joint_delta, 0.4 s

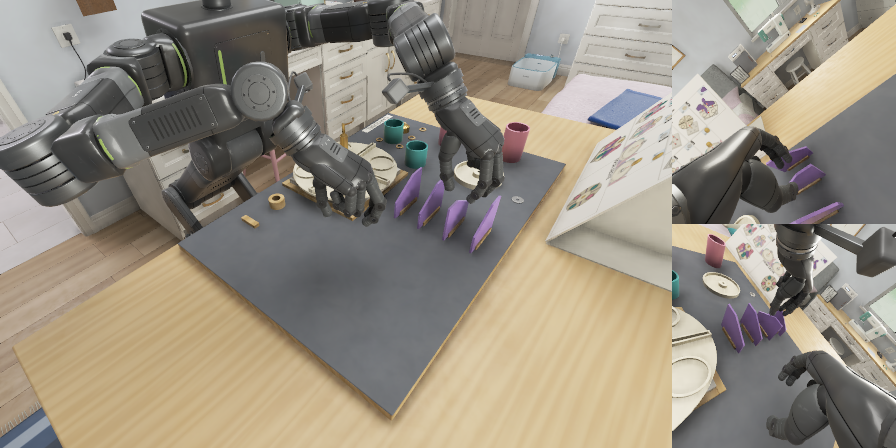R joints 90 50 -72 102 -106 70 -153, 551 -161 977, 0 0 -100, 91 42 0, 50, tips 15 14 124, 24 79 125, 6 80 125, -10 41 65, -21 39 59. L joints 106 0 -95 52 70 -71 56, 671 -10 988, 0 0 -100, -100 0 0, 26, tips 15 -26 125, 24 -67 126, 6 -67 125, -10 -40 66, -21 -39 59. Torso joints 233. Base. Camera 839 -500 1341, -51 55 -66, 76 65 -5

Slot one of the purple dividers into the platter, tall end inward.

R492502497496493489495501t500499500i500500500m500500500r500499501l500500500 L500500500500500500500501t500500500m500499500r500500500l500500500 B500500500
